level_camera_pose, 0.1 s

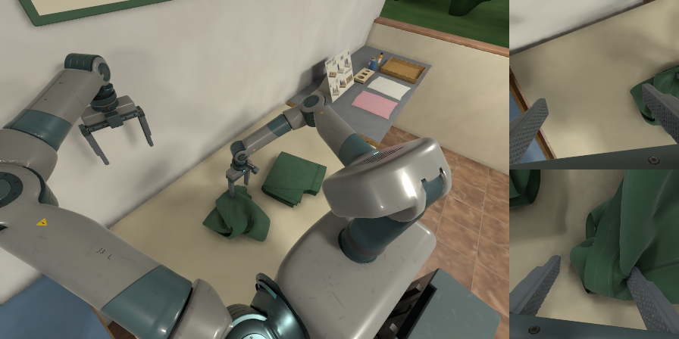R -27 928 685, -1 100 0, -67 -1 -74, 90. L -373 528 524, 0 100 0, 77 0 64, 128. Base. Camera 955, 4 75 66, 100 -5 0
R493732421499600500433499426090 L407632381500600500577500564128 B500500500

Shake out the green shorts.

R493732421500600500433500426060
